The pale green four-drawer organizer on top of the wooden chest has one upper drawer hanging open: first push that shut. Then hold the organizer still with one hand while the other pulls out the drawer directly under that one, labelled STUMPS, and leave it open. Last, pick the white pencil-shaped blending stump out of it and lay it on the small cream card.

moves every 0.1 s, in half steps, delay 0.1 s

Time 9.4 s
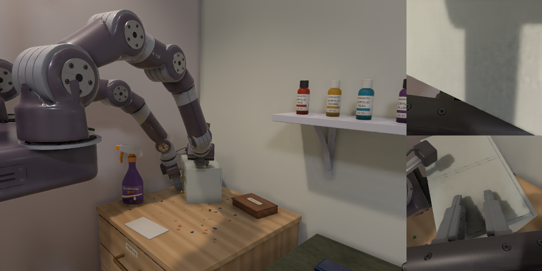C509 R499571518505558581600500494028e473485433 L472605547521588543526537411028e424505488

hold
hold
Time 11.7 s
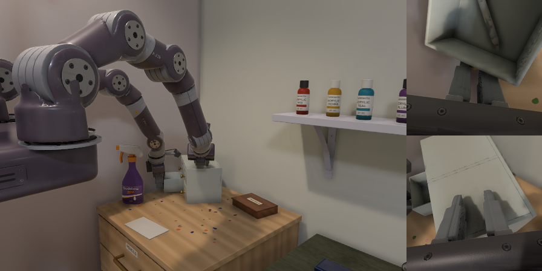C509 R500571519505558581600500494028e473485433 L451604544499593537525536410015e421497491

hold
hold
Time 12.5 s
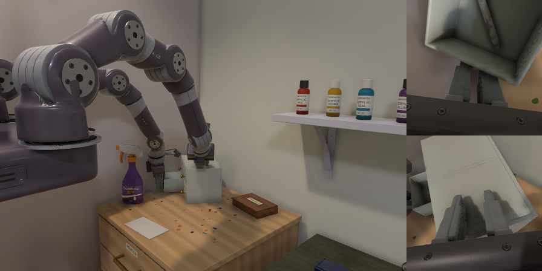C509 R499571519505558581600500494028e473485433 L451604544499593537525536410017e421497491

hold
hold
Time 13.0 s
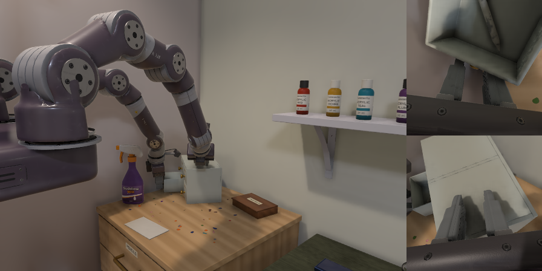C509 R499571518505558581600500494028e473485433 L451604544499593537525536410028e421496491

R514468480500506500500 L494462484500498500500
R527460465500508500500 L497448480500496497500
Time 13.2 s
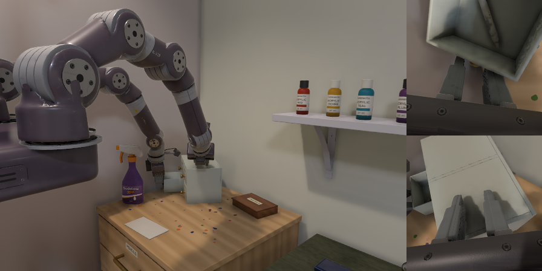C509 R500569517506559581600500493028e473481432 L450602543498593537525536410028e422491490

R543462447500510500500 L502442480499492494500
R555464436500514500500 L508444486497486490500
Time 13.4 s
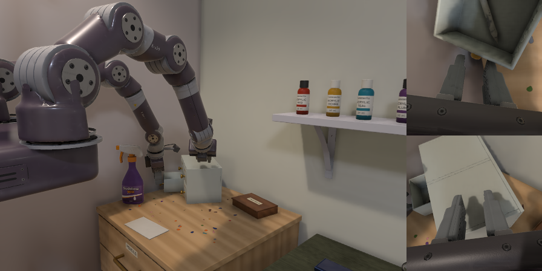C509 R504565513509559580599500489028e474477428 L450595541499593537528536411028e422484489

R556466435500516500500 L516460499496482485500
R553470440500514500500 L523476509496478482500
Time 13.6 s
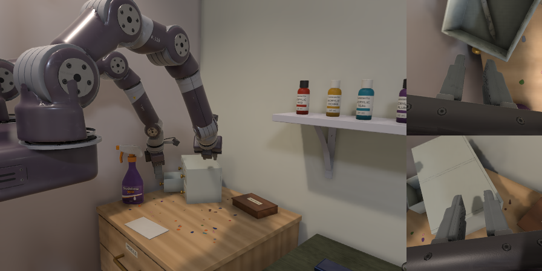C509 R510561505513559580599500484028e476472424 L452590540502593536535533412028e421481489

R540478455500510500500 L527488517495476479500
R526484470500508500500 L529496518495474479500
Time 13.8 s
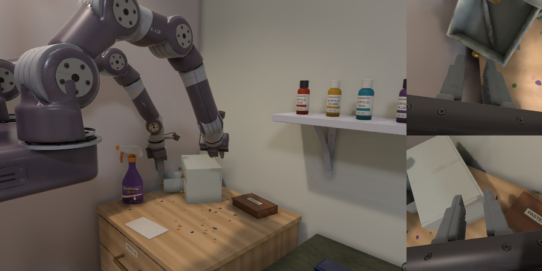C509 R516558499517558579598500479028e478469421 L455588541505594535545529415028e420481490

R512490484 L529502518496474478500
L526504516497478480500
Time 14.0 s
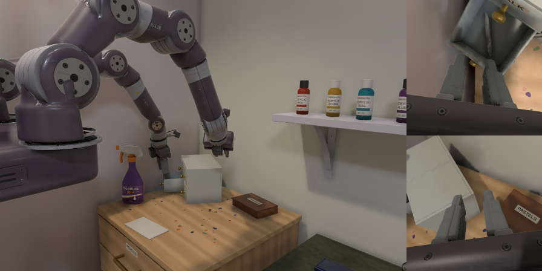C509 R518557497519558579597500476028e478468419 L458588544509594534555523420028e420483490

L518504513498484486500
L511504508498488489500
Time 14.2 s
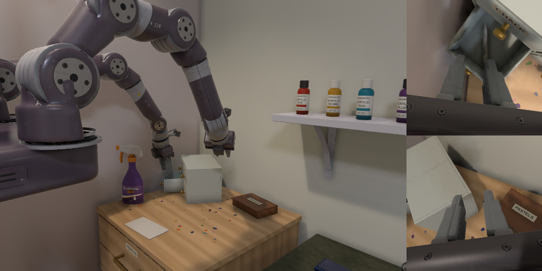C509 R518557496519558579597500476028e478468419 L461589545513593533563518424028e420485491

hold
hold
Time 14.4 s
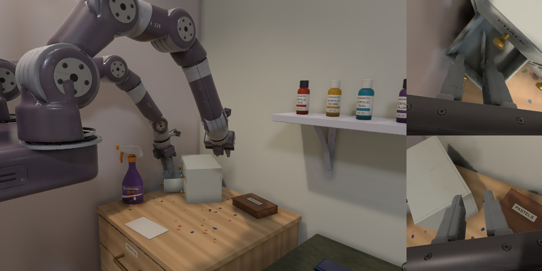C509 R518557496519558579597500476028e478468419 L462590546515593533566516427028e420486491

hold
hold
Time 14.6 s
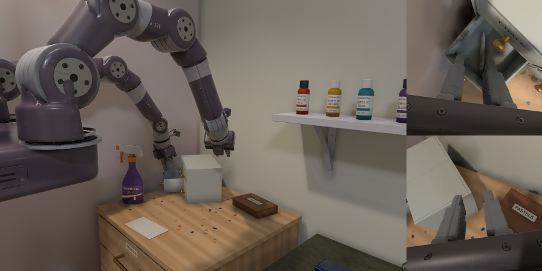C509 R518557496519558579597500476028e478468419 L462589546515593533566516427028e420486491

L502504504505496496490
L506512509507494490500
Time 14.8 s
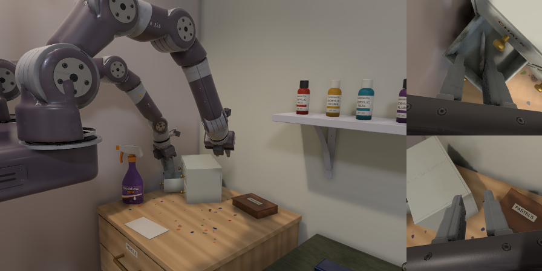C509 R518557496519558579597500476028e478468419 L463590547515592535567516428018e420487491

L510524510509492487500
L513536509509492487500
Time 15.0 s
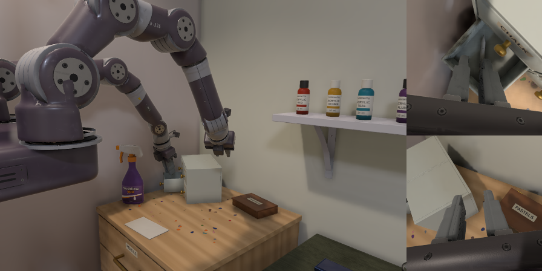C509 R518557496519558579597500476028e478468419 L464593548519591538570515430018e420489491

L514542505
L512544501502498497500
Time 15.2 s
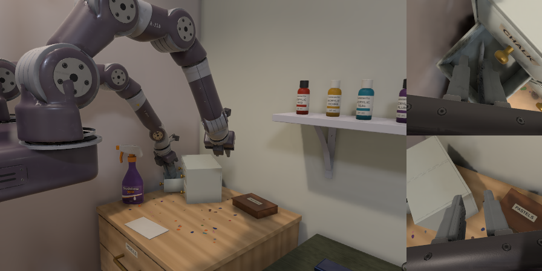C509 R518557496519558579597500476028e478468419 L465598549521589540572514432018e421495491

L510536500
L508526499
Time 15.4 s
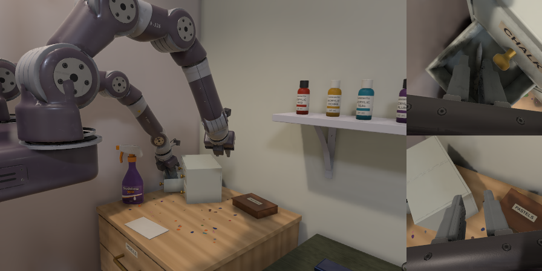C509 R518557496519558579597500476028e478468419 L467602549521589541572514432018e421500491

L504514498
L501506498
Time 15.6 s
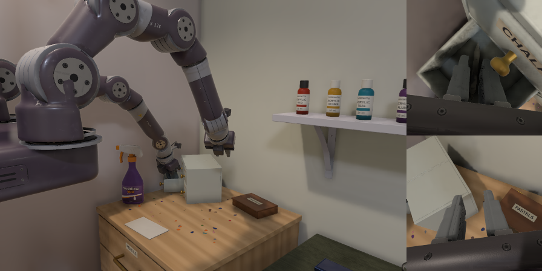C509 R518557496519558579597500476028e478468419 L467604549521589541572514432018e421503491

R498498499 L500502497
L498500496
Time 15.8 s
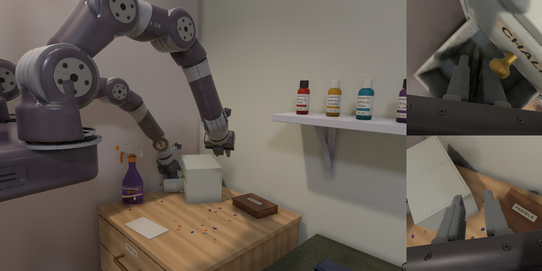C509 R518557496519558579597500476028e478468419 L468605550521589541572514432018e421504491

hold
hold
hold
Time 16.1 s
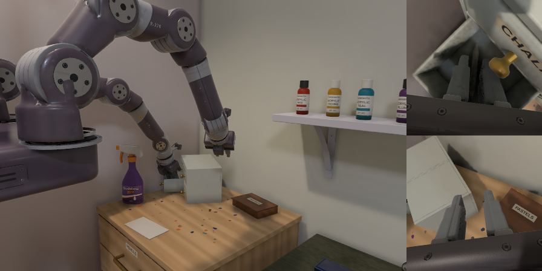C509 R518557497519558579597500476028e478468419 L468605550521589541572514432018e421504491

L497498498500500500489
hold
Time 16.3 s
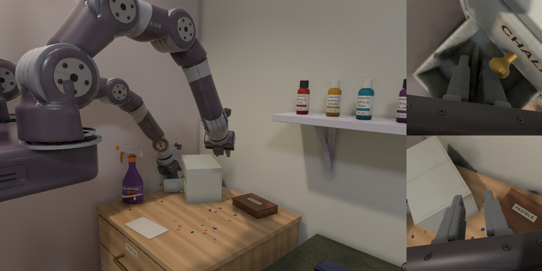C509 R518557496519558579597500476028e478468419 L468605550521589541572514432007e421504491

hold
hold
